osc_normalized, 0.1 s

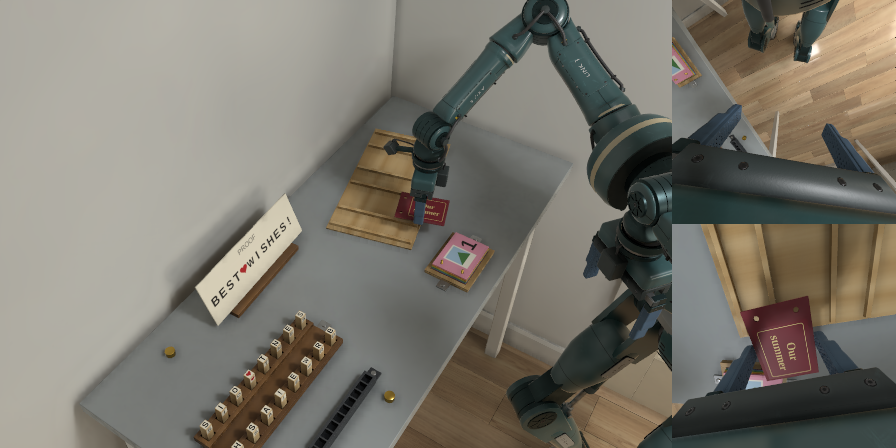R 350 -454 68, 0 -1 -100, -56 -83 1, 79. L 284 53 320, 0 0 -100, 0 100 0, 110. Base. Camera 880 534 1155, -22 -66 -72, -95 32 0

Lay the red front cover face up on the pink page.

[-0.043, 0.148, 0.003, 0.003, 0.004, 0.310, -0.35, 0.000, 0.000, 0.000, 0.000, 0.000, 0.000, -1.00, 0.000, 0.000, 0.000]
